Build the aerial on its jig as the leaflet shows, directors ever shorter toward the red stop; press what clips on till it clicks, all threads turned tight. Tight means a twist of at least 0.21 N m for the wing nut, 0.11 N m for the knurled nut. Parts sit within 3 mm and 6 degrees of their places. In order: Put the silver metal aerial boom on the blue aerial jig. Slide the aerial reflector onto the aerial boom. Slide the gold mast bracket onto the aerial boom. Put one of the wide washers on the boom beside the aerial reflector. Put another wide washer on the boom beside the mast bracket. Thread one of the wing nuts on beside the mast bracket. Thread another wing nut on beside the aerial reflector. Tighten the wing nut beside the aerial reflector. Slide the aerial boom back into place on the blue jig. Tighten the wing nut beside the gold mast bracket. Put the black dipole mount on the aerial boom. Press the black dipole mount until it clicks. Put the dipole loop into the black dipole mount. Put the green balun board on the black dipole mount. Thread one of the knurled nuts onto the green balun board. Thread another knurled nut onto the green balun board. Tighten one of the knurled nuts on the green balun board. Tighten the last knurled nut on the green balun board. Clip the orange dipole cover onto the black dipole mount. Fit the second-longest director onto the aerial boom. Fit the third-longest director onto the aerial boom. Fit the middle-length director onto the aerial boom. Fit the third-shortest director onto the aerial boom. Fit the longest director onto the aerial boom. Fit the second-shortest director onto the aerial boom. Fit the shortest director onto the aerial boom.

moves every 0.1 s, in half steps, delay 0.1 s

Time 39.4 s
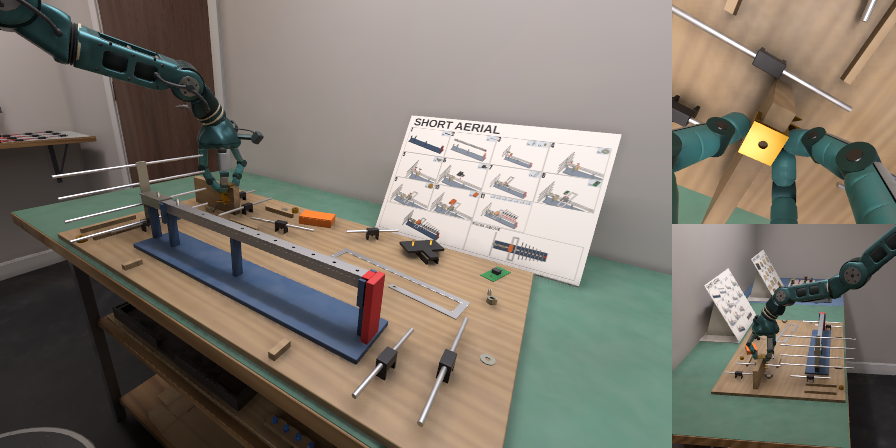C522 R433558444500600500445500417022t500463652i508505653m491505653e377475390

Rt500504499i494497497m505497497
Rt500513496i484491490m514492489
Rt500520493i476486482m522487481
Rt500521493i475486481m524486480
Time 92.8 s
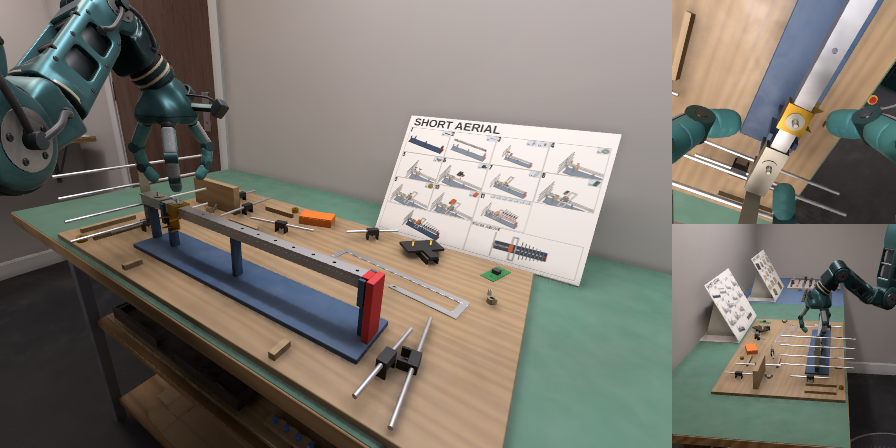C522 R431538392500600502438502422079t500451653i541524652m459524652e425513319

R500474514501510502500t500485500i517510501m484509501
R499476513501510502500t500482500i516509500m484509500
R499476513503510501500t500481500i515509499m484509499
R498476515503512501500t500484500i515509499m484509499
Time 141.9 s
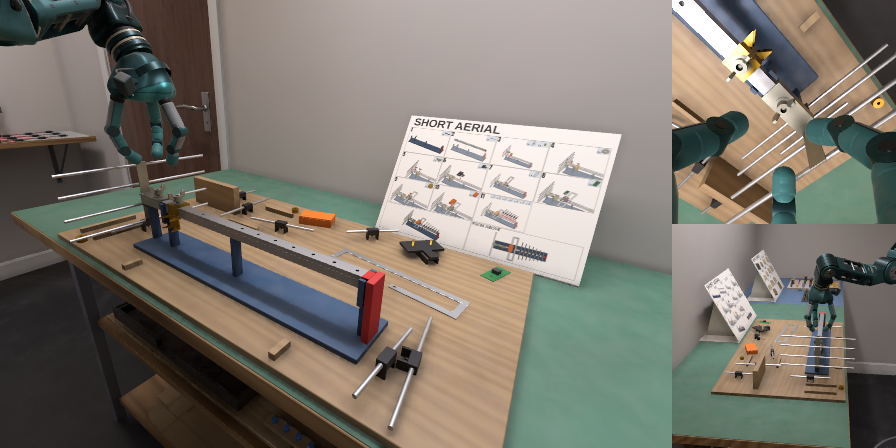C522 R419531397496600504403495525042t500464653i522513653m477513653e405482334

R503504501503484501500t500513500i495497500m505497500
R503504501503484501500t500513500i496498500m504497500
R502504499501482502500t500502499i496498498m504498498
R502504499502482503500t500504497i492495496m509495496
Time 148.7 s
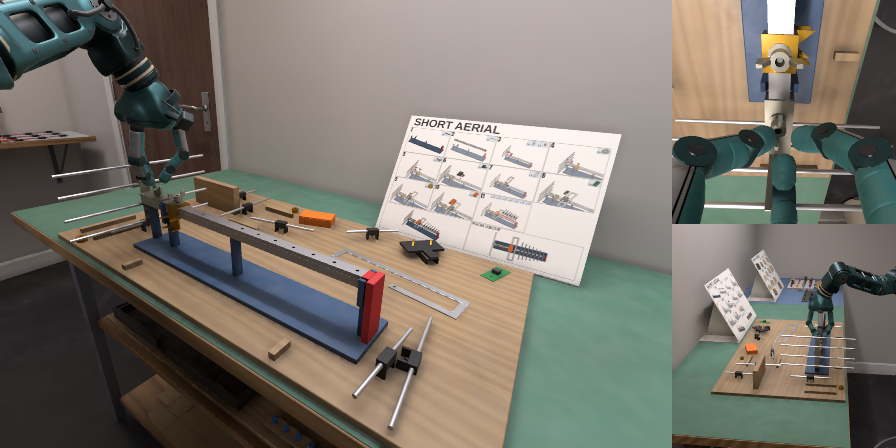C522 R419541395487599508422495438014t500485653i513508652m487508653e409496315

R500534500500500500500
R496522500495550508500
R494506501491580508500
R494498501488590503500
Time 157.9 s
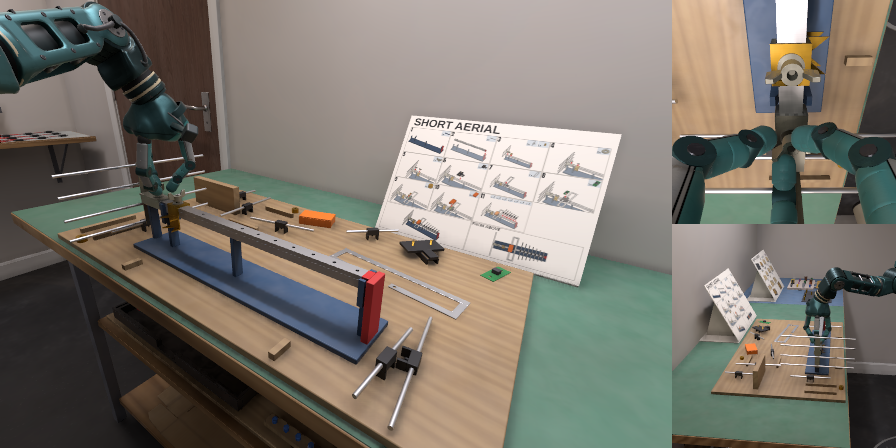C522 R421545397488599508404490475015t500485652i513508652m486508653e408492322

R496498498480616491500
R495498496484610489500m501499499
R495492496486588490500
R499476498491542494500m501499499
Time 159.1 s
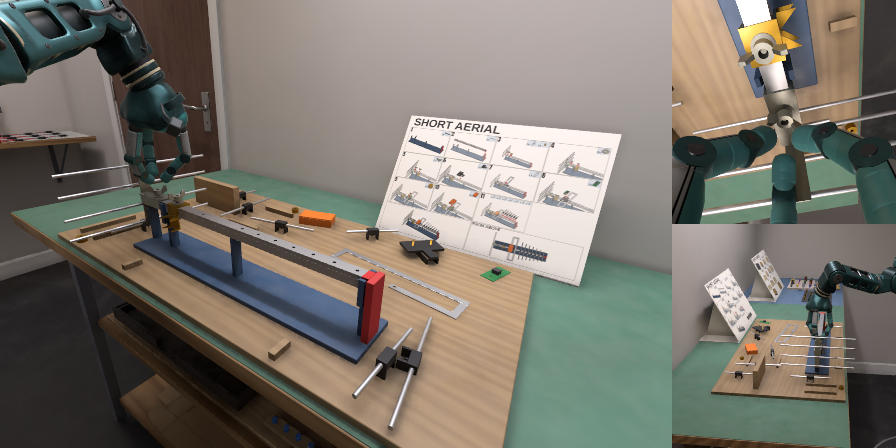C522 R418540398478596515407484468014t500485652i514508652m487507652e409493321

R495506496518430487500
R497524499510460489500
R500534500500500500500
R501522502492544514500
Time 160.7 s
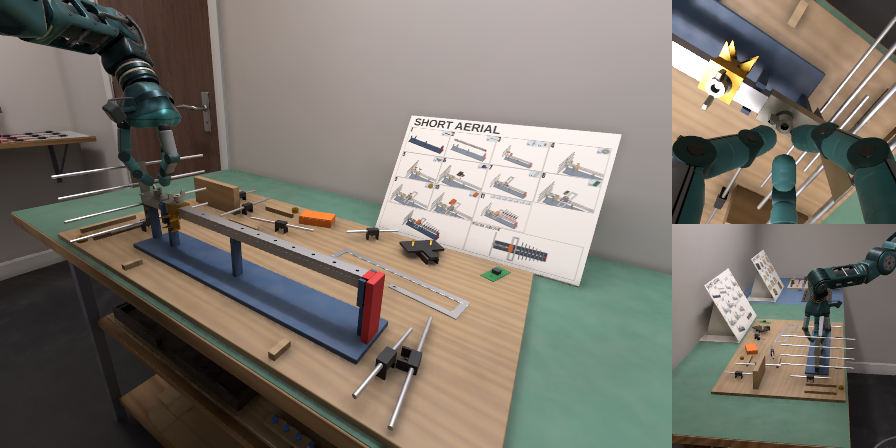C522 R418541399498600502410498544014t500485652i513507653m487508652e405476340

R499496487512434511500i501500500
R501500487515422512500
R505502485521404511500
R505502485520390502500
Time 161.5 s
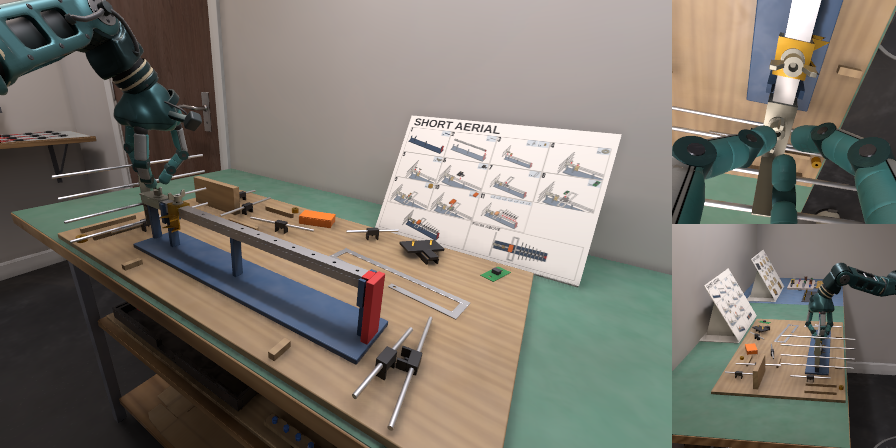C522 R419543395488599508426497433014t500485652i513508652m487508652e409497313

R496520500495554508500
R494504501491582508500
R494500501486590504500
R493500504483592496500
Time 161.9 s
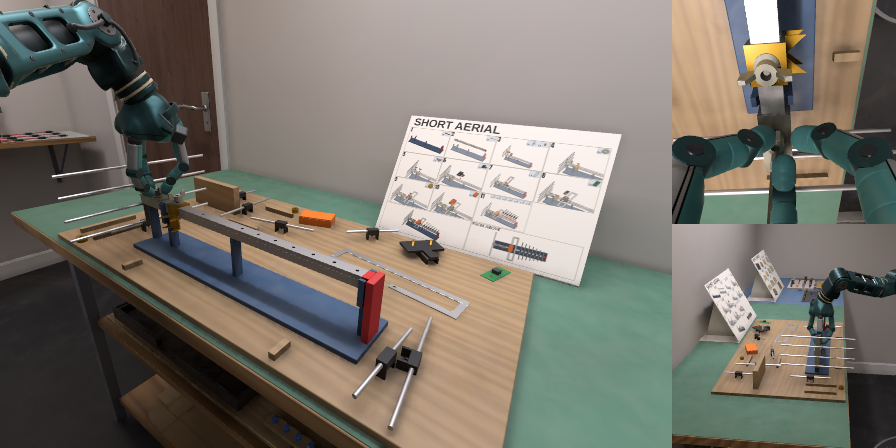C522 R418545395488599509404490475015t500484653i513508652m487508652e407493320

R492498505482594490500
R493498507482592490500
R495500508485592491500
R496498505490572492500t500502499
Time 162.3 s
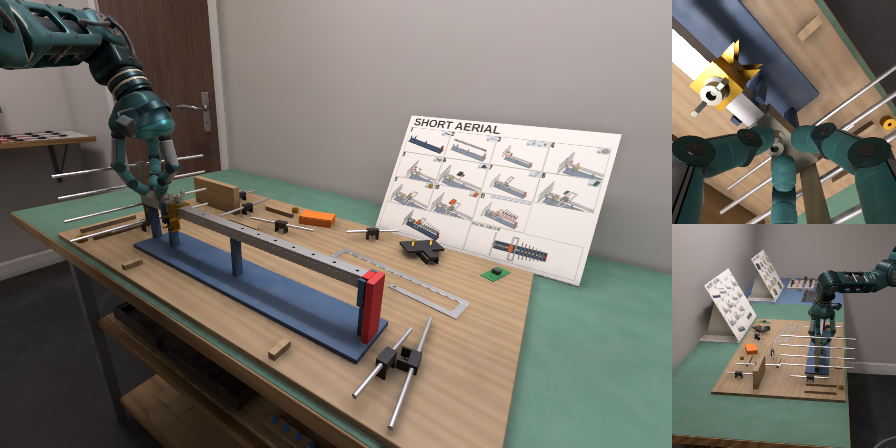C522 R417545395497600503406496533015t500483653i513508652m487508652e405484332

R498498501495538496500
Rt500503499
hold
hold
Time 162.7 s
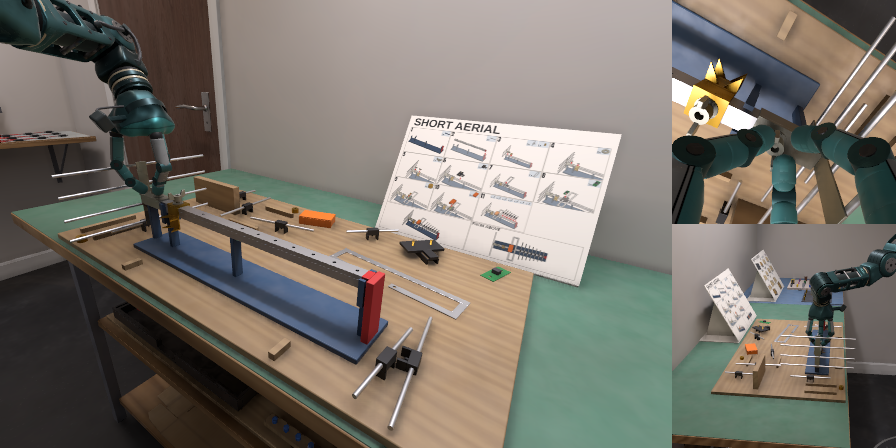C522 R417545396500600500417500556015t500484653i513508652m486508652e404474341

hold
R500484500500492500500
R502470499503480501500m501499500
R508474497506448506500t500502499
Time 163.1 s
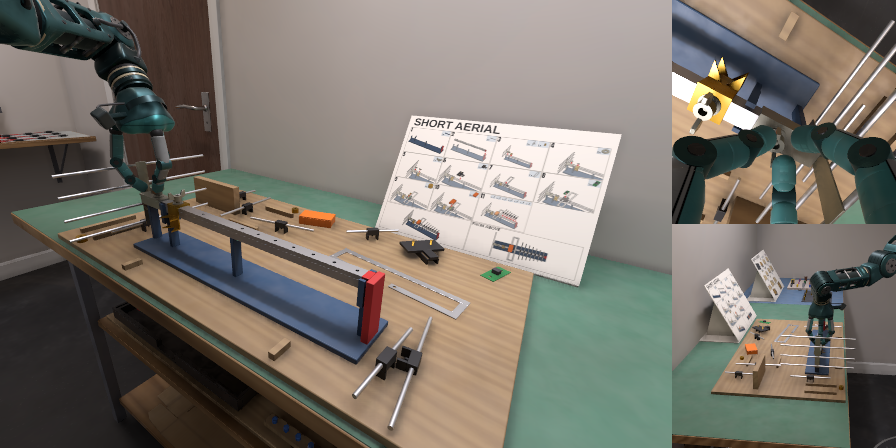C522 R417543396500600500415500552014t500485652i513508652m486508653e404475340

R514490496511414510500t500499500
R518498498516394511500
R517500504520390509500
R511500507518390503500
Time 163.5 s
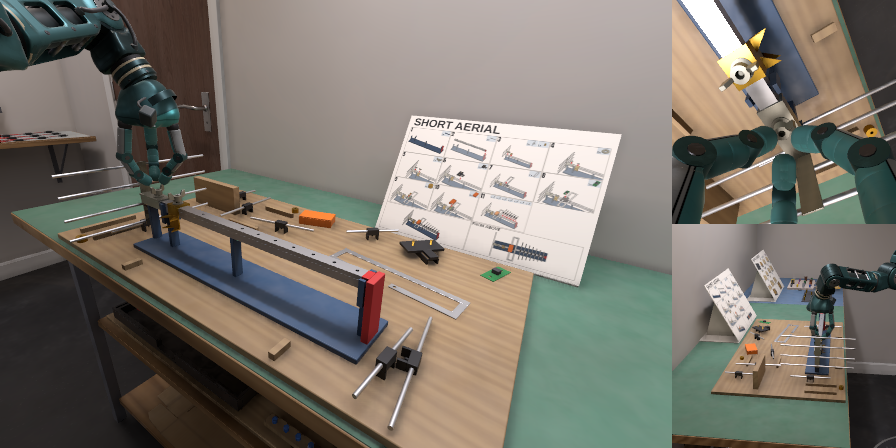C522 R419541396491599506401491494014t500485652i513508652m487507652e406488328

R506502510516394495500
R501516506510430494500
R499532503505476497500
R499530498496536505500
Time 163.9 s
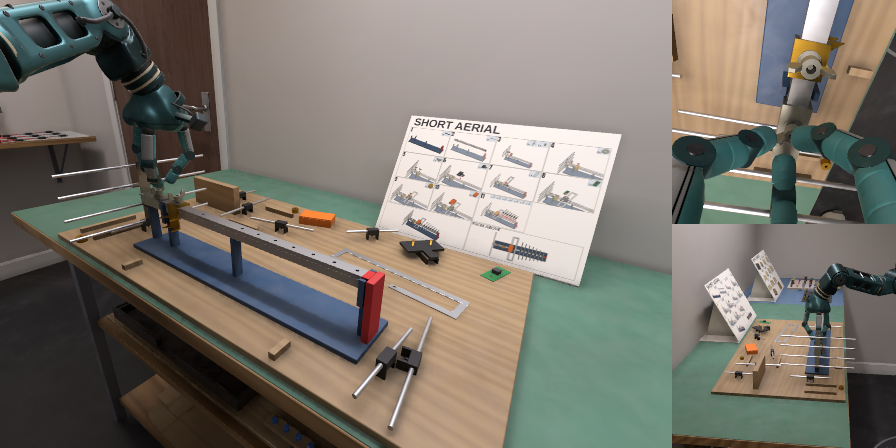C522 R420543398488599508422496438014t500485652i513508652m487507652e409495317

R501514494491586508500
R500500496485612502500
R498500497480618494500
R496498498479614489500
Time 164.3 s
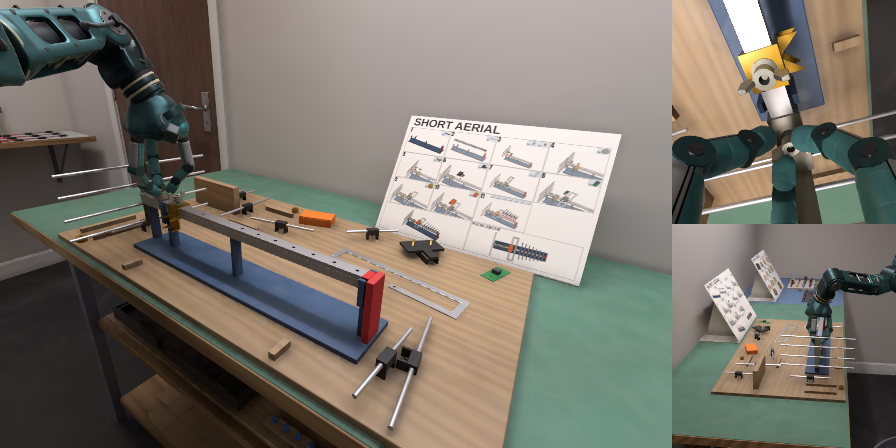C522 R421546396491599506400491503015t500485652i513508653m486508653e407488327

R495498496484608489500
R498486497489574490500
R499470498494526494500
R499470503501478502500
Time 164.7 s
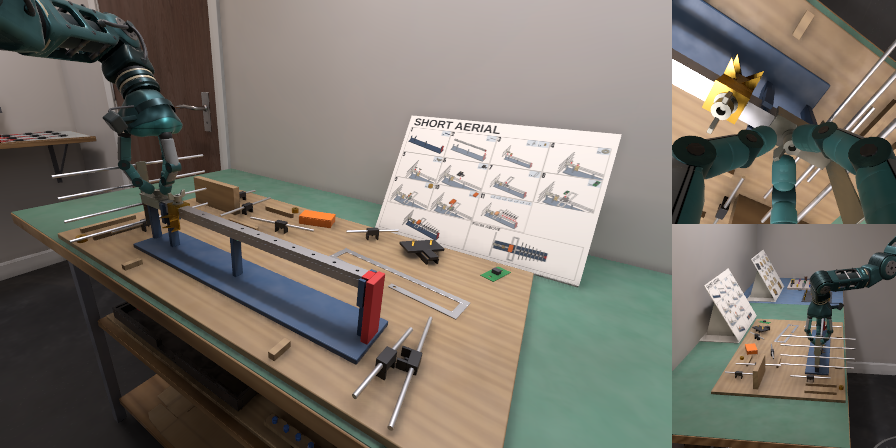C522 R420544396500600501415499552015t500485652i514508653m486508653e406478338

R496484505507440507500
R496496505515420512500
R498496504522414517500
R497496502529412520500
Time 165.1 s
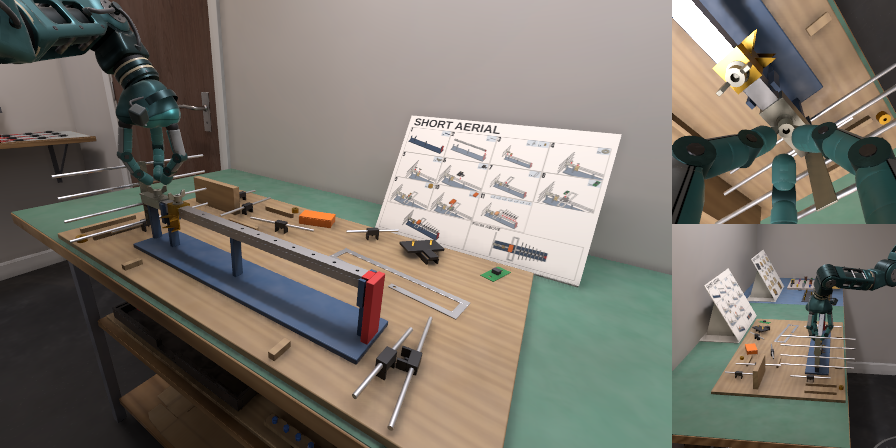C522 R419541397492599507401491511015t500485652i514508653m487508653e406484331

R494498499535414518500
R493498497531414509500
R492498495524416492500
R493510497515438486500
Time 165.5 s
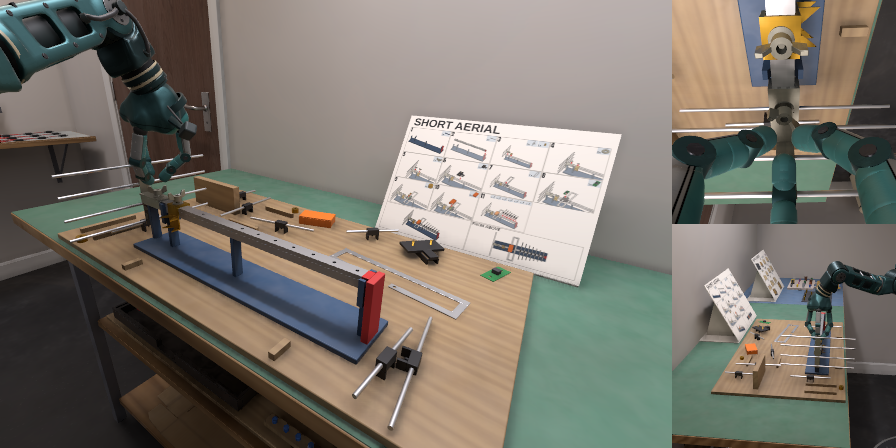C522 R418540397475596516419489442014t500485652i514508653m487507653e411497314

R496532498506472491500
R502534499496514505500
R504518502490556518500
R506502506483582515500
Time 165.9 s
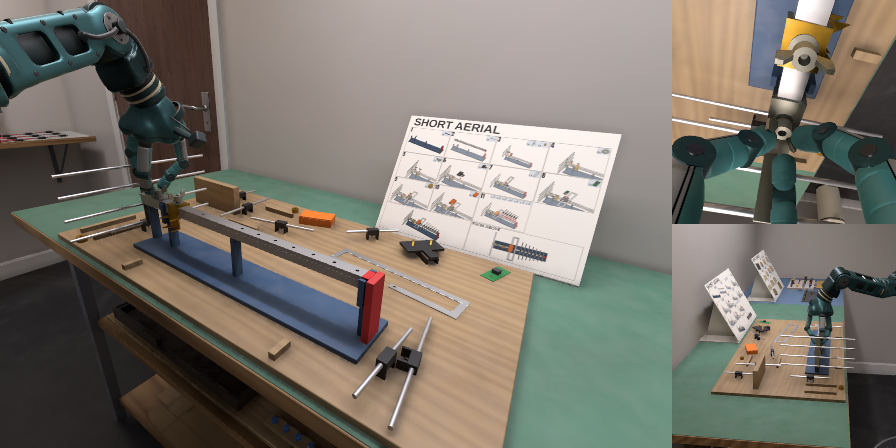C522 R417545397474595516417487446014t500485652i514508653m487507653e411497313

R503502505472590501500
R499500506467584488500
R499500506468576480500
R499502506472570478500t500500501
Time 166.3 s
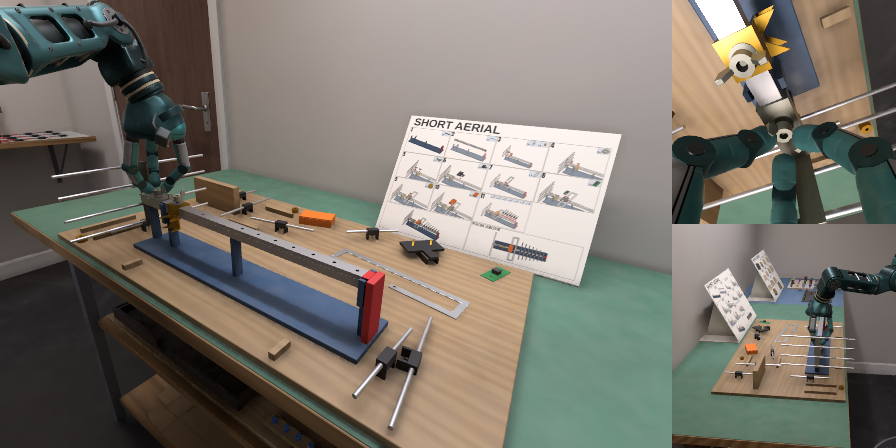C522 R418545398485598511401485499015t500484652i514508653m487507653e408491324

R500500504478568483500
R501498502486568490500i498499499
R503494501494556494500
R502480499496526498500t500501499
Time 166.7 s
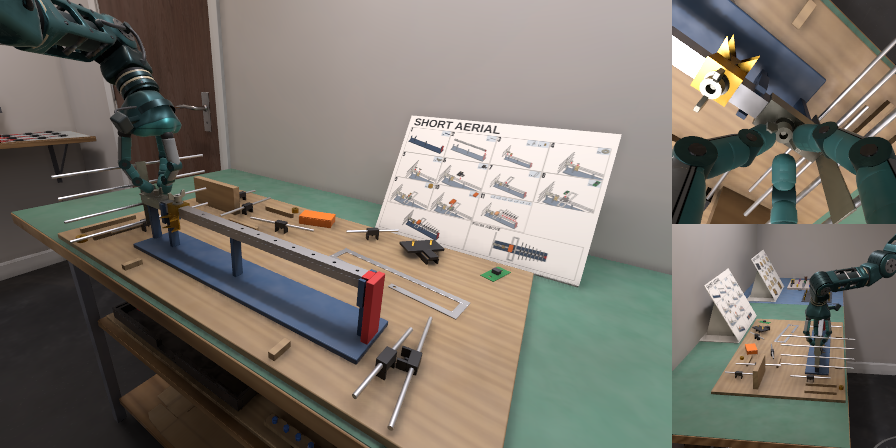C522 R419545399499600501412498547016t500484653i514508653m487507653e405475340

R499470498500492500500
R499478494505460504500t500501499
R497492488510442508500
R499498487512434511500i501500500
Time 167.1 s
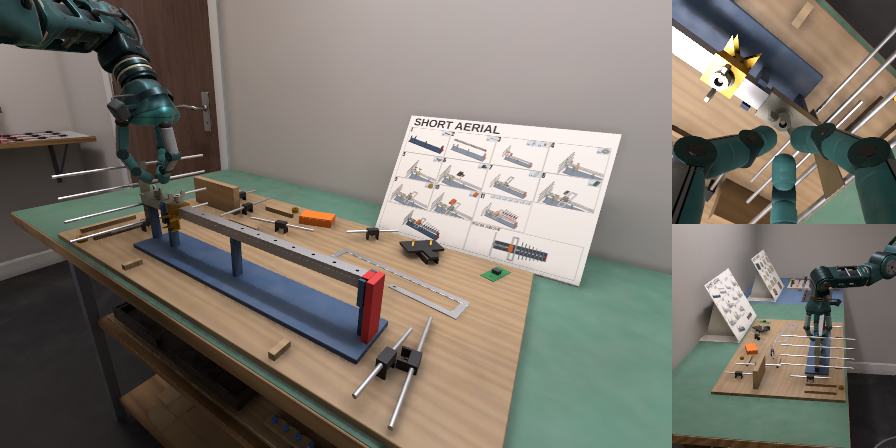C522 R418541398497600503407496537013t500485652i513507652m487507653e405477339

R501500487516418511500
R503502486521400511500
R505502485520388502500
R507500489514386489500
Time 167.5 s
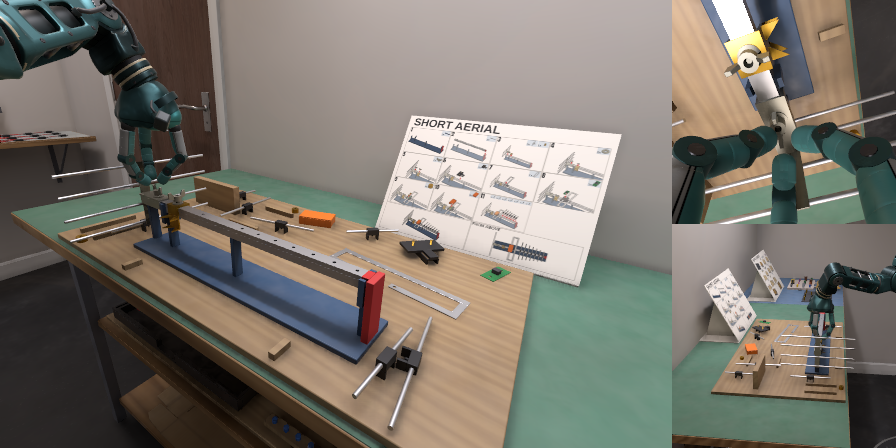C522 R418541395485598509407489464014t500485652i513508652m487507653e408494319

R506514494509418485500
R504532500505464492500
R500532500499518503500
R496516500494560509500
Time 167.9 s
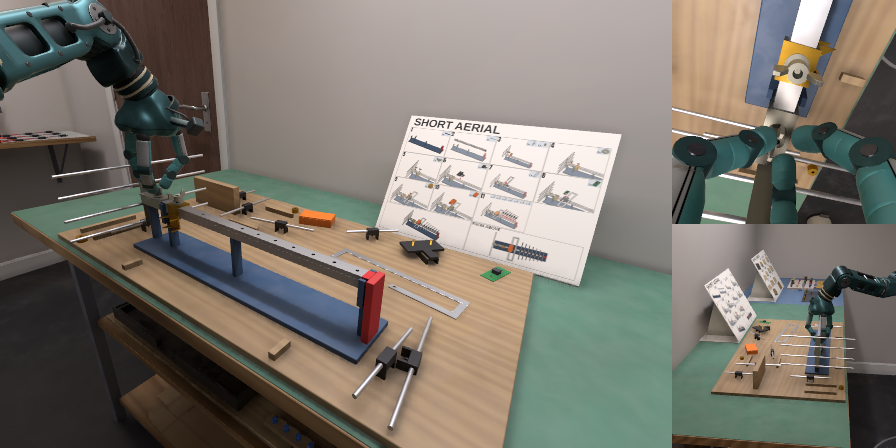C522 R419545395488599508422496438014t500485652i513508652m487507653e409497314

R494502501490584506500
R492498503485592502500
R493498504483594496500m499500500
R492500505483594492500
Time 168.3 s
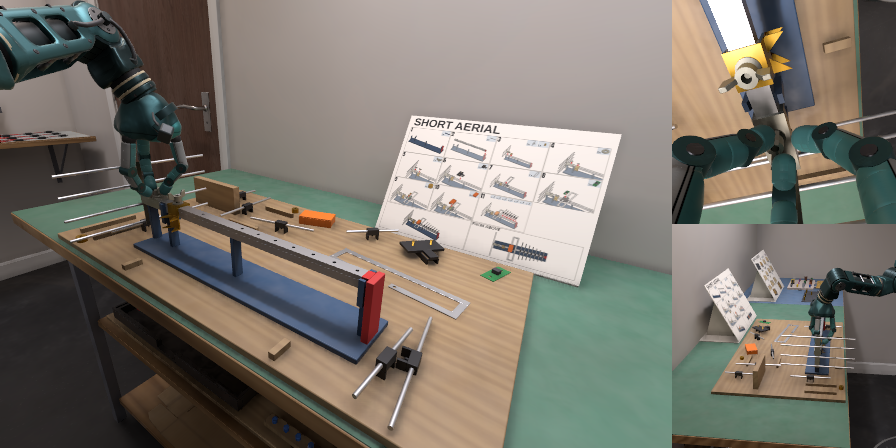C522 R418545395489599508401490487015t500484653i513508652m487507653e407493321

R493500507484592489500
R494498506486588490500
R498498504491566494500
R499498503495532496500t500502499
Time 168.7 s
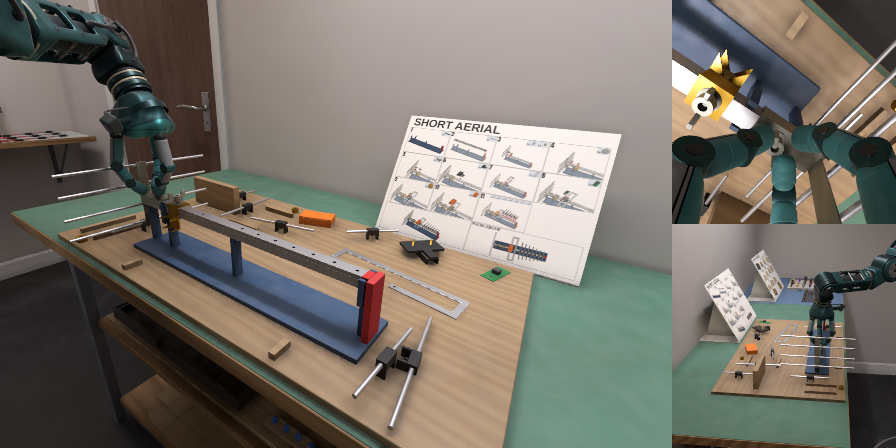C522 R417545396500600501415499552015t500483653i513508652m487508652e404476339

R500498500497508499500t500503499
hold
hold
Rt500503499
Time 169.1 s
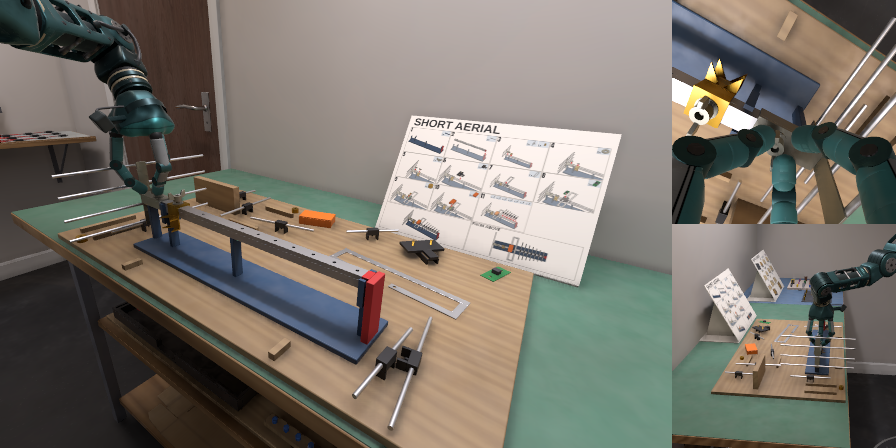C522 R417545396500600500417500556015t500484653i513508652m486508653e404475341

R500496500
R500482500500492500500
R502470499502478503500
R508476497507444507500
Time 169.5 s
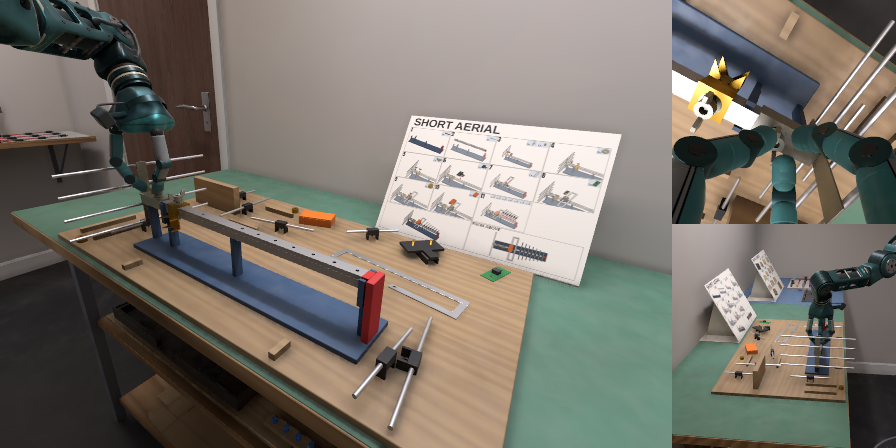C522 R417543396500600500415500552014t500486652i513508652m486508653e404475340

R516492495514410510500t500499500
R518500498518392510500
R517500504521388508500
R510500508517388501500
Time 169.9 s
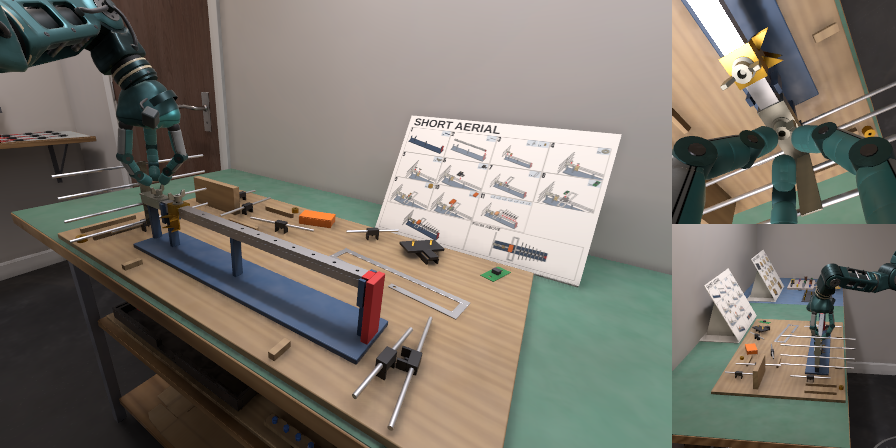C522 R419541396490599507401491491014t500485652i513508652m486508653e406488327

R505504508515394493500
R503518508510432494500
R499532503503482498500
R501528497496544505500
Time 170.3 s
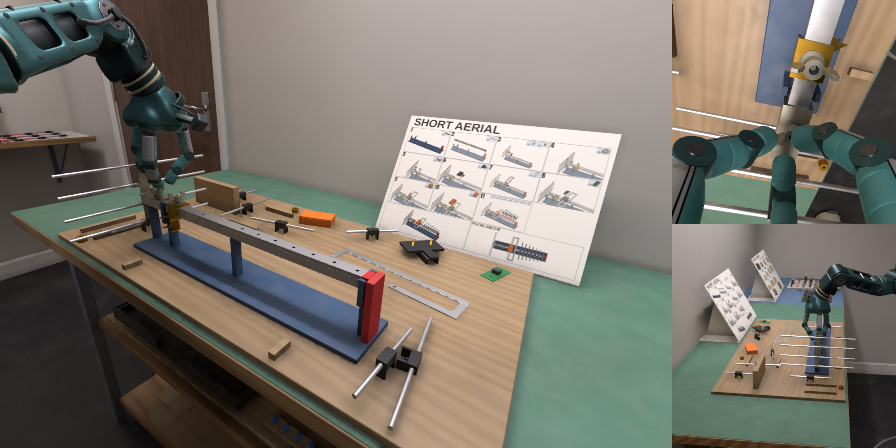C522 R420544398488599508423495437015t500485652i513508652m486508653e409495317

R501512494488590507500
R500502496484614501500
R497500495480620494500
R495498496481616488500m501499499
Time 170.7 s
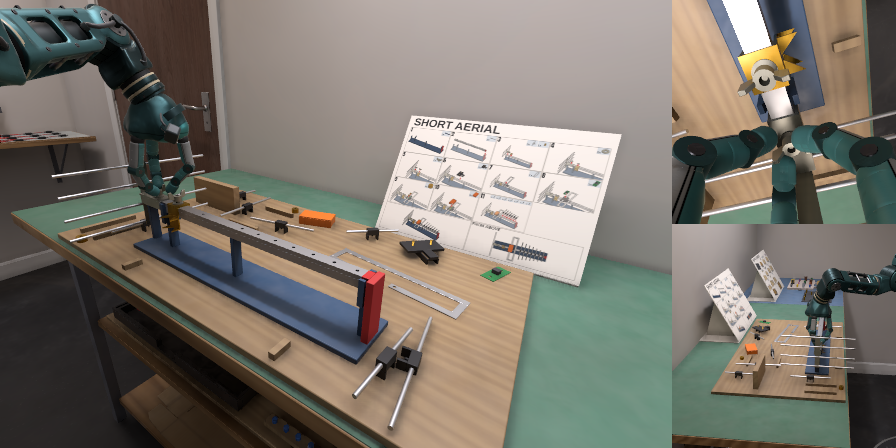C522 R421546397490599507401491493015t500485652i513508652m486508653e408491324

R495496496484608489500i500500501
R496484498489572490500m502499500
R499470498495522496500m502499500
R499470503502472503500i499499500
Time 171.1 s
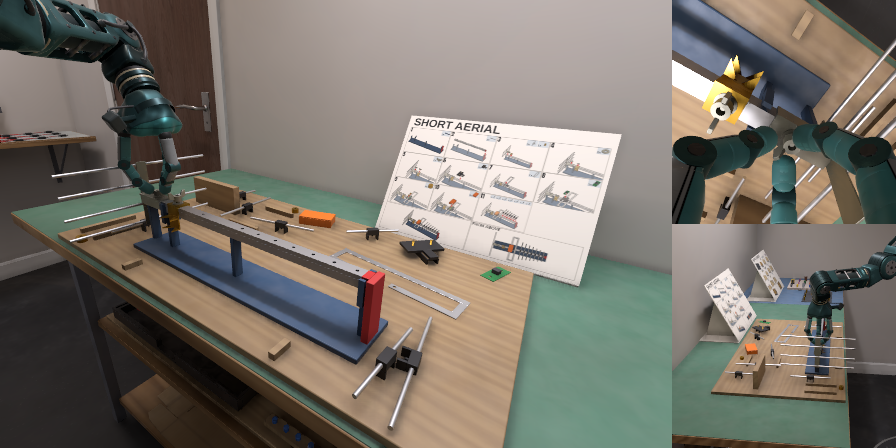C522 R420544396500600501415499552015t500485652i514508653m486508653e406477338

R499484506507436507500
R496496505515418512500i499500499m499500500
R496498505523414518500
R496498500531414519500
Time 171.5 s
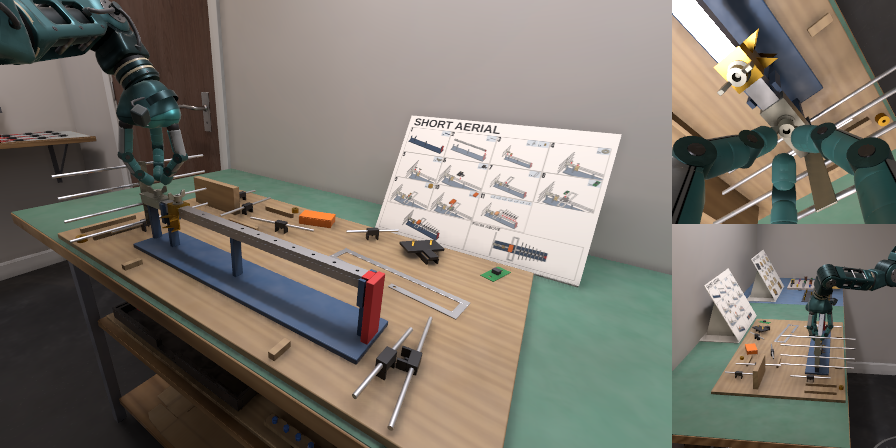C522 R419541397491599507401490509013t500485652i513507653m487507652e406485331

R494496499535414518500
R492498495530414507500
R492498495522418491500
R493514497513442487500
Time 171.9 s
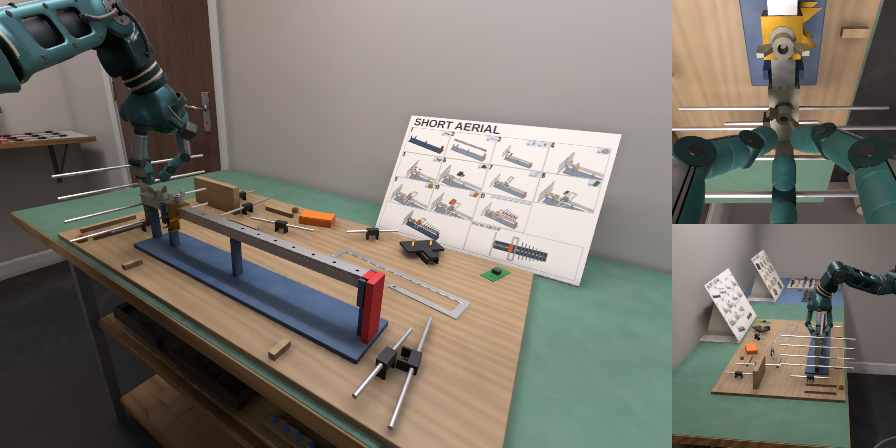C522 R418540397475595516416487448014t500485652i513507652m487508653e410496316

R497532499505474492500
R503532501497518507500
R505514504491558520500
R506502506481584514500
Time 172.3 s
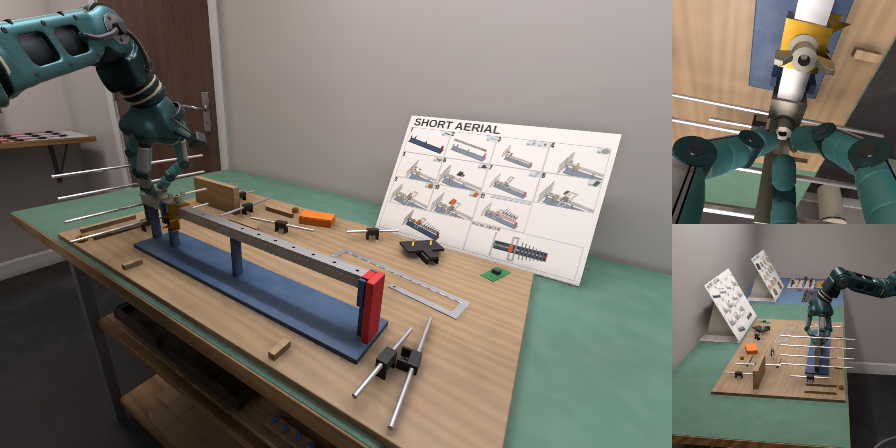C522 R417545397475595516420489441014t500485652i513508652m487508653e411498312

R503502505469590500500t500499501
R499502506465584486500
R499502506468574480500
R498502504472568478500
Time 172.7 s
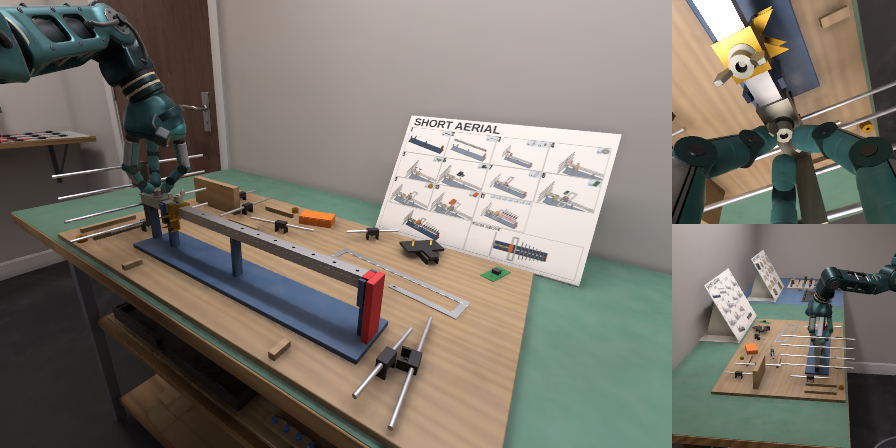C522 R418545398488599509401487507015t500485653i514508653m487508653e407487328

R499500503481568484500
R501500502488568489500
R503494501493556493500
R502478499495524496500
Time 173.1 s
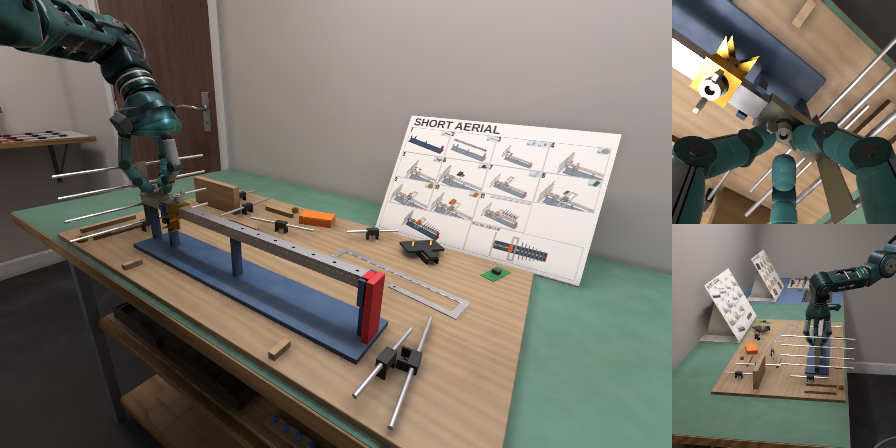C522 R419545399499600502412498548016t500484653i514508653m487508653e405476340

R499470498500488500500t500501499i498499500
R497480492506458506500
R497492488511440510500i499500500
R499498487512432511500
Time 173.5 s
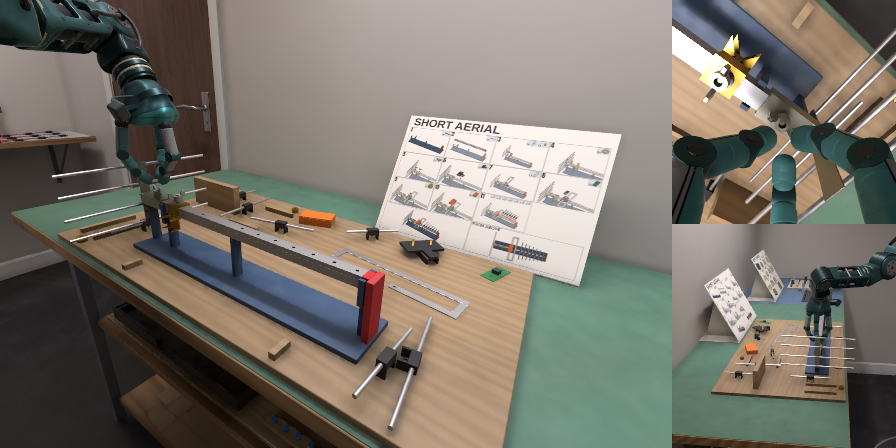C522 R418541398497600503407496537014t500485652i513507653m487508653e405477339

R501500487516416511500
R505502485522398510500i501500500
R508502486519386500500
R508500490514388489500
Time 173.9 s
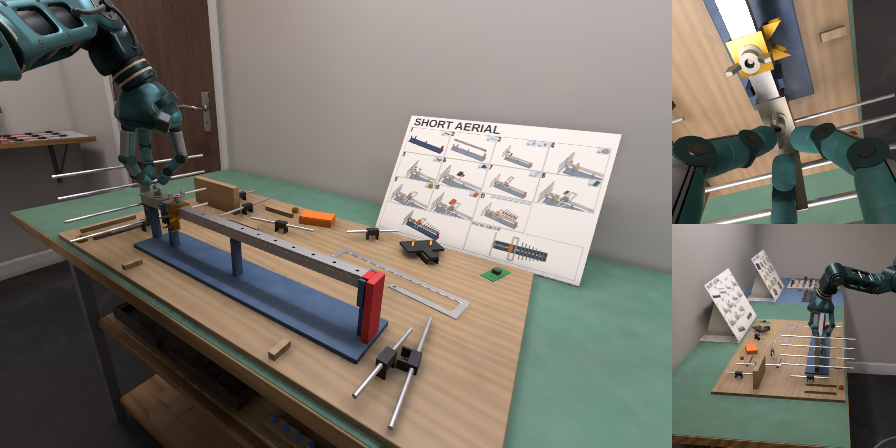C522 R418541395485598509408490462014t500485652i513508653m487508653e408494318

R504514495509422487500
R502532499
R498530501497522502500
R497514499494566509500
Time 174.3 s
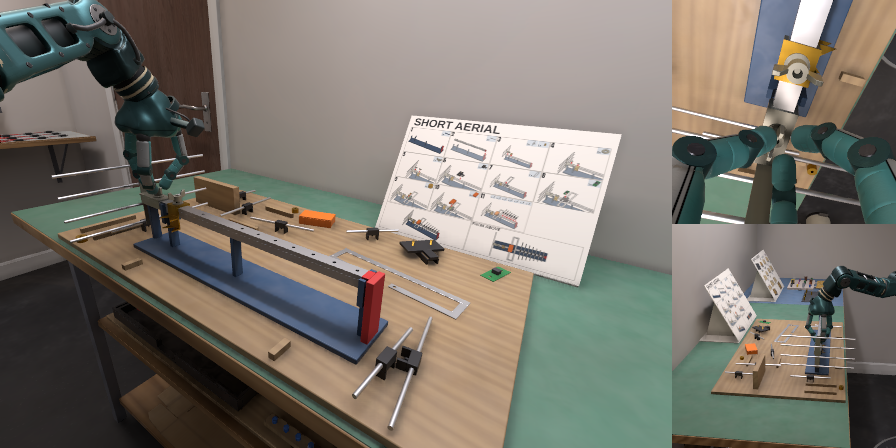C522 R419545395488599508425496434014t500485652i513508653m487508653e409497313

R494502501490588506500
R492500503487592501500
R490498504482592494500t500501500
R492500505482592490500
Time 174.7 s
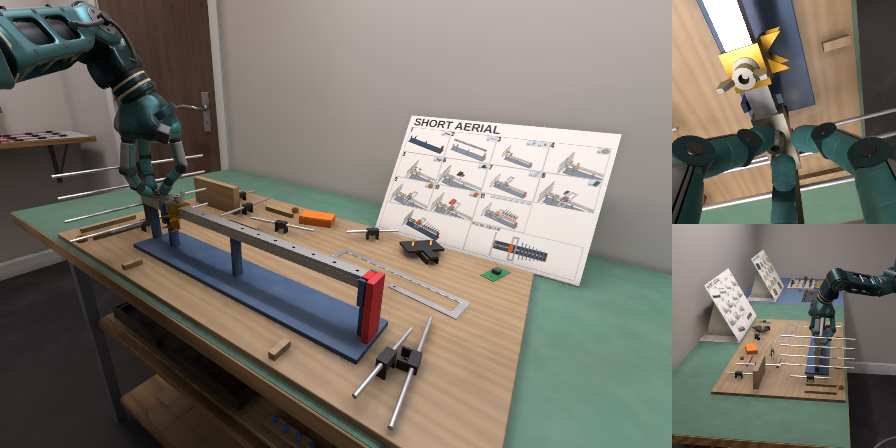C522 R418545395491599507400491498015t500483653i513508653m487508653e406490325

R493500507484592489500
R495500508487588491500t500502499
R498498504492562495500t500503499
R500498500496528498500
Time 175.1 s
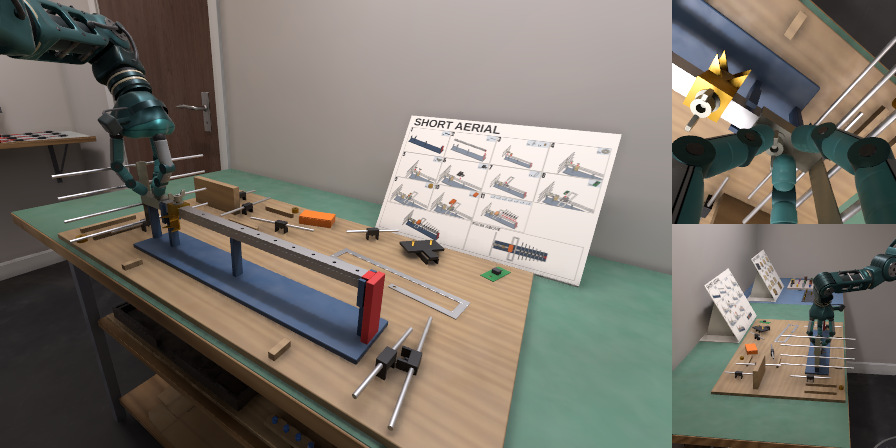C522 R417545396499600501414499551016t500483653i513508653m487508652e404479337

hold
Rt500503499
R500498500
R500486500500494500500m501499500
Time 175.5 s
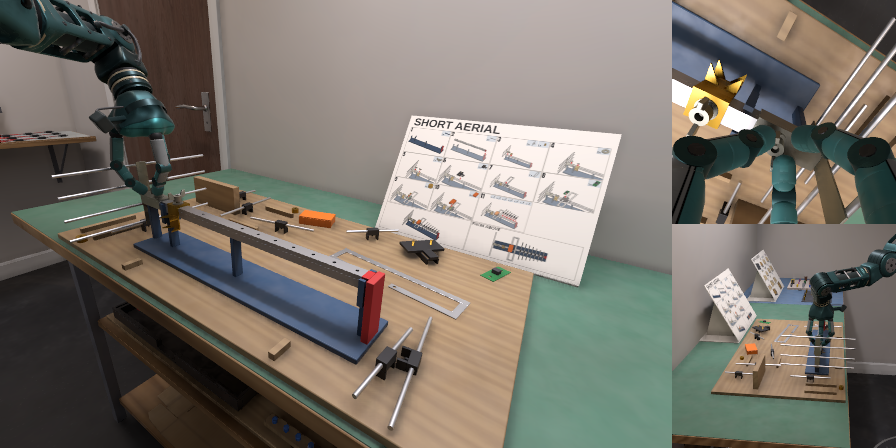C522 R417545396500600500417500556015t500484653i513508653m486508653e404475341

R502472499501484502500
R506474499506454506500
R512488497511420510500t500500499
R517498497516398511500t500499501
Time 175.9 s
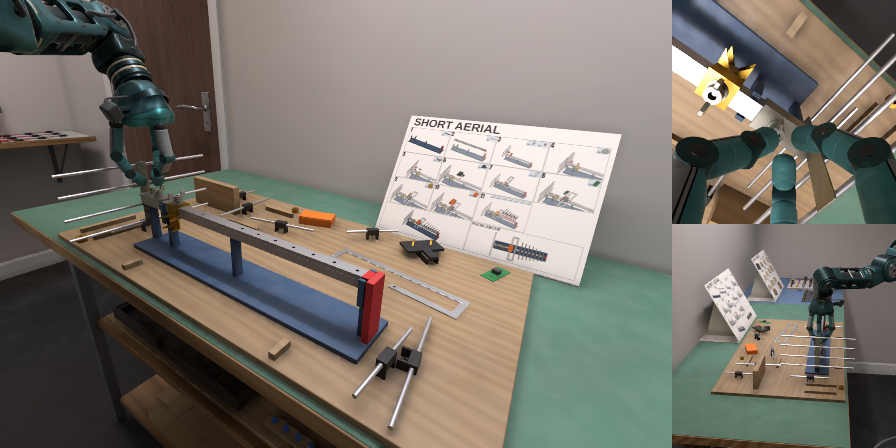C522 R418541396495600503404494527013t500487652i513508653m487507653e405483333

R518500503520390509500t500498501
R513500506518388503500
R506500510516390495500
R501512509512420493500
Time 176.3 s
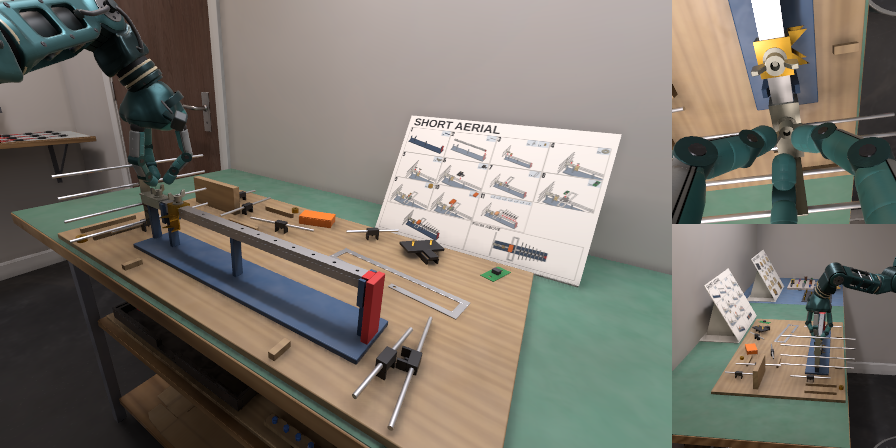C522 R420541397487599508409492458014t500485653i513508653m487507653e408492321

R499530503
R501532497498524504500
R501518494491578508500
R501502497486610504500
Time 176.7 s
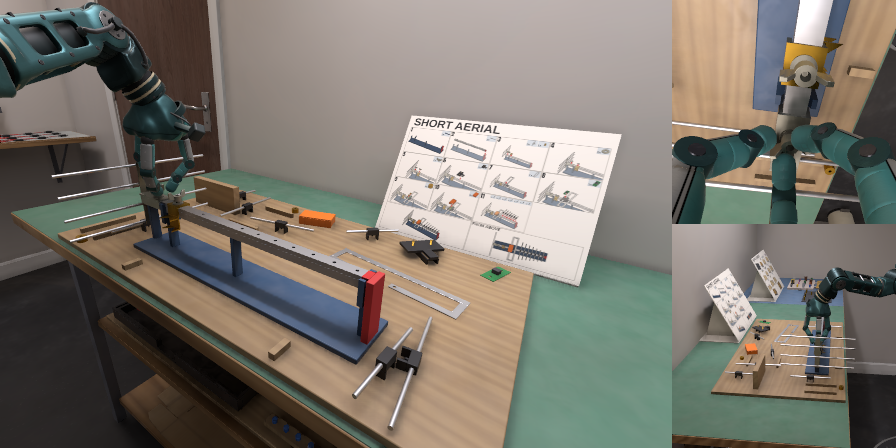C522 R420546397487599508410492458015t500485653i513508653m487508653e409494319

R498500497481618496500
R495498496479616489500
R495498496483610487500
R498490497487584491500m501500499
